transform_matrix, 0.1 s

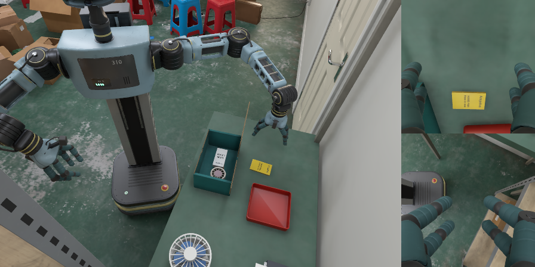R 461 -115 225, 0 44 -90, 100 0 0, 38, tips 19 -27 131, 19 27 131, -19 27 131, -19 -27 131. L 313 619 91, -1 -1 -100, 50 86 -1, 112, tips 19 66 131, 19 -66 131, -19 -66 131, -19 66 131. Base. Camera 957 207 911, -64 11 -76, 15 99 1
right matrix: 0.000 1.000 0.002 0.461 0.898 -0.001 0.440 -0.115 0.440 0.002 -0.898 0.225; gripper: 0.038; thumb: 0.019 -0.027 0.131; index: 0.019 0.027 0.131; middle: -0.019 0.027 0.131; ring: -0.019 -0.027 0.131
left matrix: -0.864 0.504 -0.006 0.313 0.504 0.864 -0.009 0.619 0.001 -0.011 -1.000 0.091; gripper: 0.112; thumb: 0.019 0.066 0.131; index: 0.019 -0.066 0.131; middle: -0.019 -0.066 0.131; ring: -0.019 0.066 0.131
base: 0.000 0.000 0.000

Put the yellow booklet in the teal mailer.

right matrix: 0.000 1.000 0.002 0.461 0.897 -0.001 0.441 -0.115 0.441 0.002 -0.897 0.225
left matrix: -0.864 0.503 0.000 0.378 0.503 0.864 -0.007 0.584 -0.003 -0.006 -1.000 0.069; thumb: 0.019 0.066 0.132; middle: -0.019 -0.065 0.131
